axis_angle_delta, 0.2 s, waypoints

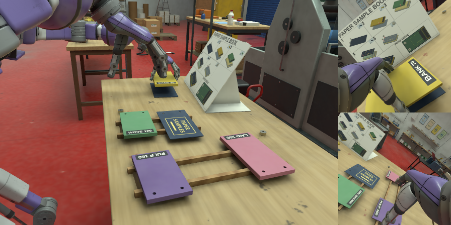R 450 -185 251, 0 0 -100, 100 0 0, 96, tips 15 -12 123, 21 106 124, 4 106 125, -13 107 122. L 648 378 61, 0 0 -100, -99 11 0, 96, tips 18 17 121, 22 -98 124, 4 -105 125, -14 -97 122. Base. Camera 382 -791 419, 22 89 -41, 97 -23 3

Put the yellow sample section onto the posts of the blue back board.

right position: -0.1 0.1 0.0
left position: -0.1 0.0 -1.0; gripper: 8.8; thumb: -0.3 -1.1 0.3; index: 0.0 1.1 0.1; middle: 0.0 0.0 0.0; ring: 0.1 1.0 0.1
base: 0.0 0.0 0.0
